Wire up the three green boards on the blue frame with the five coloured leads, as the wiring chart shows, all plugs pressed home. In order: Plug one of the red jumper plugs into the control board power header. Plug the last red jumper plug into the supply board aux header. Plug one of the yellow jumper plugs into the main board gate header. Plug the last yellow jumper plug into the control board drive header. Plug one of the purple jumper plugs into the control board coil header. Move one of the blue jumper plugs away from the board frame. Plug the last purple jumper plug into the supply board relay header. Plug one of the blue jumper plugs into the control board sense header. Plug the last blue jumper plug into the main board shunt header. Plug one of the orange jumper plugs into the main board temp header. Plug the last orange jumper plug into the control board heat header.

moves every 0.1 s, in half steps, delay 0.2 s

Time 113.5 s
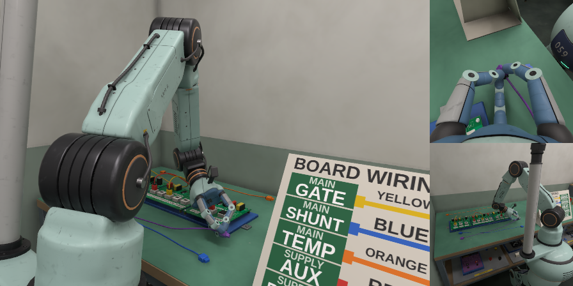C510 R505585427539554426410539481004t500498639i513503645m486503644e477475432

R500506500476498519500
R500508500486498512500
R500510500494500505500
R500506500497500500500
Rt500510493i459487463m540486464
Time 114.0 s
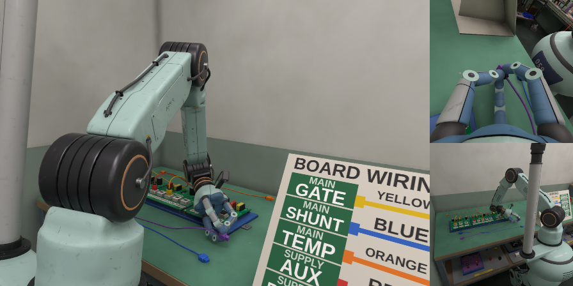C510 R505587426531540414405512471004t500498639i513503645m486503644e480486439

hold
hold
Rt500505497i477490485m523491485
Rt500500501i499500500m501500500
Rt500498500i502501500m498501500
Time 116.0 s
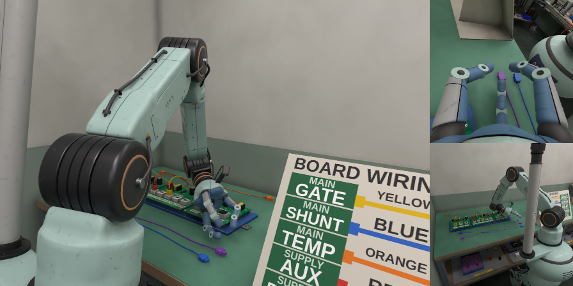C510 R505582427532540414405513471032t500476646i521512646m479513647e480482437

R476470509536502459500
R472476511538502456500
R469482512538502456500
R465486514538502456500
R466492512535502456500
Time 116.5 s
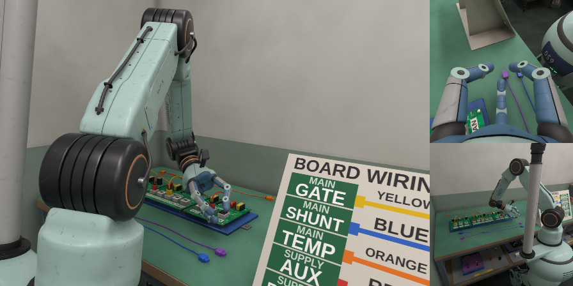C510 R500573429546550426415550481032t500476646i521512646m479512647e472469428

R468504513537502458500
R476518509537502458500
R485530504538502456500
R494536498533502462500
R502538494523500472500
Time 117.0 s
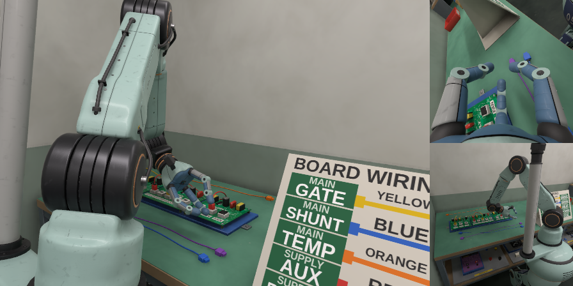C510 R492573432566550444443582507032t500476646i521512646m479512647e461466427

R505536496514500485500
R504530498
R501524498
R500516500500500500500
R500510500
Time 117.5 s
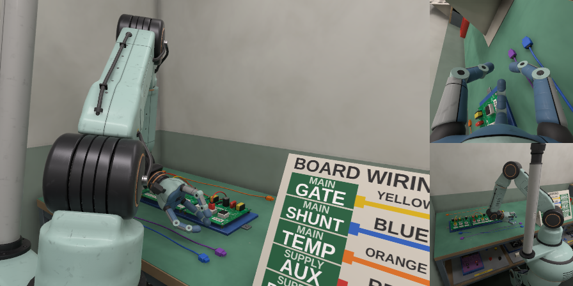C510 R492583432576544452462590523032t500476646i521512646m479512647e457474434

R500506500
R500504500
hold
hold
hold
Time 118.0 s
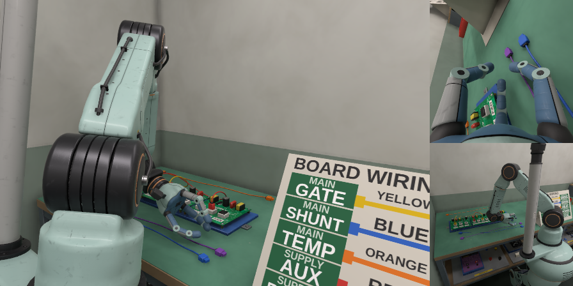C510 R492585432576544452462590523032t500476646i521512646m479512647e457476436

R506502492505504504500
R516504479508510509500
R532510461512516517500
R542518451516522522500
R537520458516520519500
R524518475510512513500
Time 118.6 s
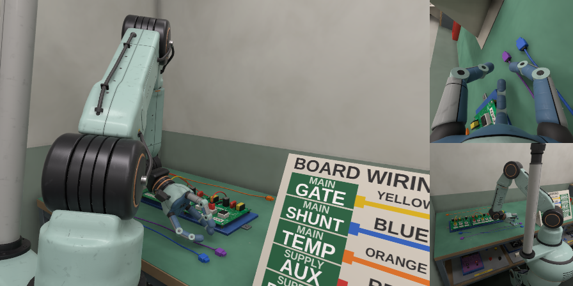C510 R495587427569552450458585531032t500476646i521512646m479512647e462472433

R512516487
R506514492500502503500
R504510495
R502506497
hold
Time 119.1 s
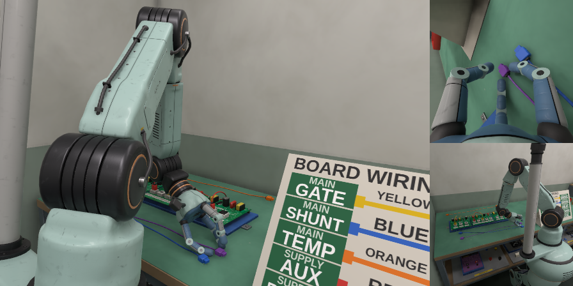C510 R501592421558563448453578542032t500476646i521512646m479512646e470470429

R502504497
Ri501503501m500503501
hold
Rt500506500i496500501m505500501
Rt500511500i491496501m510496501
Rt500506500i495498500m505499500
Rt500509496i488494494m513494494
Rt500518490i475487484m525487483
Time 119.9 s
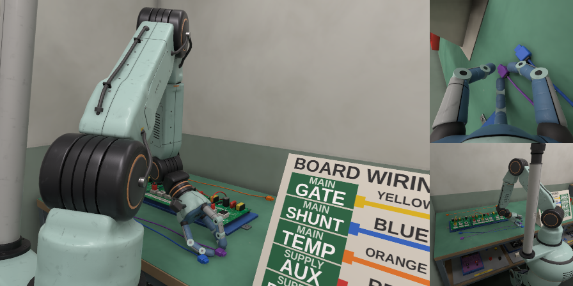C510 R501593420558563448453578542023t500482647i518509647m482508647e470470429

Rt500527482i465482471m535481470
Rt500522484i463483469m537483468
Rt500518486i463485468m537485467
Rt500516488
R500494500m537485467
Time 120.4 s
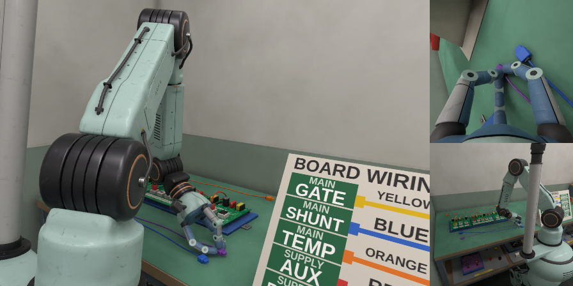C510 R502593420558563448453578542005t500496640i514503644m487502644e470470430

R500486500t500515489
R500478500
R500474500
R500470500
R500470500
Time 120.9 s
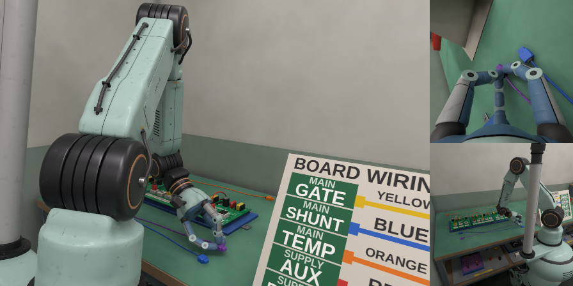C510 R502589420558563448453578542005t500496640i514503644m487502644e470468428

R500480500t500515490i463486468m538486467
hold
hold
hold
R498484503507504498500t500511492i466488473m535488472
R494468508515508496500t500509494i468490476m533490475
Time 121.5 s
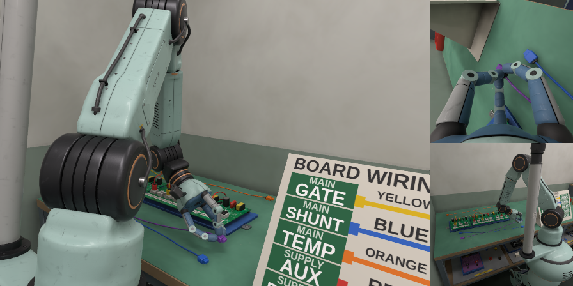C510 R502584420558563448453578542005t500497640i514503644m487502645e470464424

R486462519526512495500t500507496i469491479m532491478
R476462532536518492500t500506497i470492480m530492479
R464462545545522494500t500505497i471493481m530493480
R458464553549526494500t500505497
R456468559552528497500t500504498i472493482m529494481
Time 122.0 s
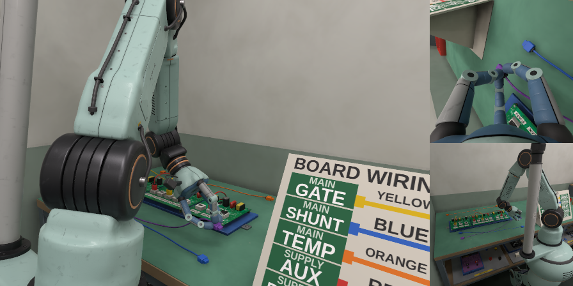C510 R498577424556570455461570560005t500496640i514503644m486503645e468456414

R455474564554528498500i472494482
R456478565553528500500t500504498
R459482564552528501500m528494482
R461484568552530504500t500503499
R464488571551530506500i473494483
